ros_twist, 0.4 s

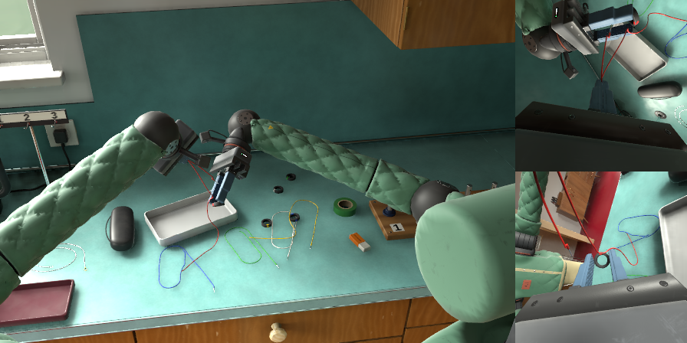R 780 202 147, -71 53 -47, 69 37 -62, 28. L 812 267 255, 65 -29 -70, -29 76 -58, 0. Camera -200 371 889, 80 -22 -56, -28 -96 -2

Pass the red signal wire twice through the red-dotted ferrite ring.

right_twist: {linear: {x: -0.015, y: 0.025, z: 0.006}, angular: {x: -0.01, y: -0.01, z: 0.02}}
right_gripper: {position: 0.018}
left_twist: {linear: {x: -0.018, y: 0.027, z: 0.006}, angular: {x: -0.01, y: -0.01, z: 0.02}}
left_gripper: {position: 0.000}
